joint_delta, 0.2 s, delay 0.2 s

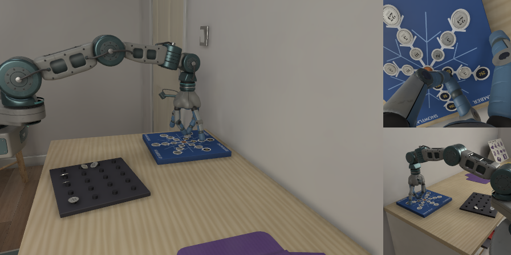R joints 33 -36 65 40 0 75 -13, 736 -71 56, 0 0 -100, 97 25 0, 0, tips 0 -6 158, 98 0 156, 0 9 158, -97 0 156. Torso joints 548. Base. Camera 321 -1077 403, 38 88 -29, 92 -39 3

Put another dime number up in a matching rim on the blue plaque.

R504494500504503492499500t500509495i500500500m500485492r500500500 B500500500
